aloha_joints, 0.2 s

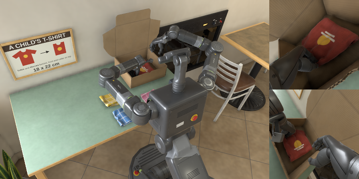R joints 116 55 -88 99 92 -68 17, 554 -218 202, 0 0 -100, 87 50 0, 40, tips 14 19 124, 21 74 125, 4 74 125, -13 75 122, -28 77 109. L joints 101 12 -97 88 66 -74 74, 538 -43 28, -17 2 -99, -98 14 17, 0, tips 14 -36 126, 21 -51 126, 4 -52 126, -12 -50 122, -28 -52 110. Torso joints 191. Base. Camera -522 639 1157, 59 -38 -71, -50 -87 4
[1.761, 0.204, -1.695, 1.540, 1.153, -1.296, 1.285, 0.00, 0.014, -0.036, 0.126, 0.021, -0.051, 0.126, 0.004, -0.052, 0.126, -0.012, -0.050, 0.122, -0.028, -0.052, 0.110, 2.017, 0.951, -1.542, 1.726, 1.602, -1.186, 0.293, 0.42, 0.014, 0.019, 0.124, 0.021, 0.074, 0.125, 0.004, 0.074, 0.125, -0.013, 0.075, 0.122, -0.028, 0.077, 0.109, 0.191, 0.000, 0.000, 0.000]

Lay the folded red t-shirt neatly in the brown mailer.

[1.766, 0.204, -1.690, 1.539, 1.159, -1.301, 1.280, 0.04, 0.015, -0.036, 0.123, 0.021, -0.058, 0.125, 0.004, -0.059, 0.125, -0.012, -0.057, 0.122, -0.028, -0.058, 0.110, 2.017, 0.952, -1.542, 1.727, 1.602, -1.186, 0.293, 0.42, 0.015, 0.019, 0.124, 0.021, 0.075, 0.125, 0.004, 0.074, 0.125, -0.013, 0.076, 0.122, -0.028, 0.077, 0.109, 0.191, 0.000, 0.000, 0.000]
